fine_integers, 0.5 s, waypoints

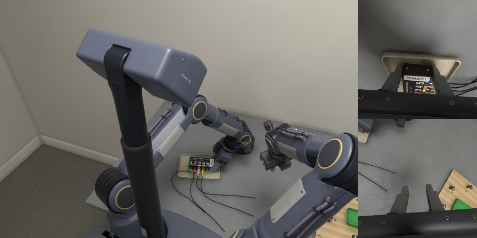R 459 -149 233, 42 5 -91, 70 -65 29, 33. L 529 130 22, -20 42 -88, -91 -42 0, 55. Base. Camera -306 -289 1030, 64 45 -63, 54 -84 -5
45913,-14879,23348,26676,12428,6194,3268,52906,13043,2203,-23776,15169,5908,5463,0,0,0

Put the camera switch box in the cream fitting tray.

45911,-14884,23347,26676,12429,6192,3268,52886,13074,2232,-23762,15159,5939,7263,6,-4,1
